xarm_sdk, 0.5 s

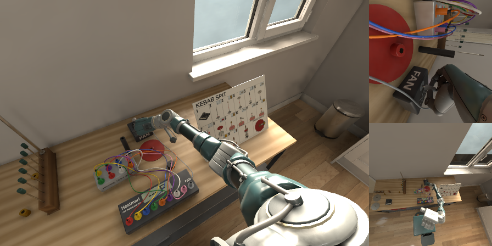R 713 -125 70, 80 6 -60, -8 100 -1, 2, tips 17 34 106, 19 56 108, 7 45 63, -10 43 55, -22 42 50. Base. Camera 121 -43 740, 56 -33 -76, -51 -86 0
arm.set_servo_cartesian([712.6, -124.9, 70.1, -179.1, 53.4, -174.8])
arm.set_gripper_position(13)
arm.move_thumb(16.6, 34.1, 106.4)
arm.move_index(18.7, 56.1, 108.0)
arm.move_middle(6.5, 45.2, 62.5)
arm.move_ring(-10.2, 43.0, 55.4)
arm.move_little(-22.1, 41.7, 50.4)
base.move(0.0, 0.0, 0.0)

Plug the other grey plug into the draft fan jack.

arm.set_servo_cartesian([712.3, -124.4, 70.3, -179.1, 53.4, -174.7])
arm.set_gripper_position(4)
arm.move_thumb(17.5, 43.1, 102.4)
arm.move_index(19.9, 48.7, 104.0)
arm.move_middle(6.6, 44.4, 63.3)
arm.move_ring(-10.3, 43.2, 55.0)
arm.move_little(-21.7, 41.7, 50.5)
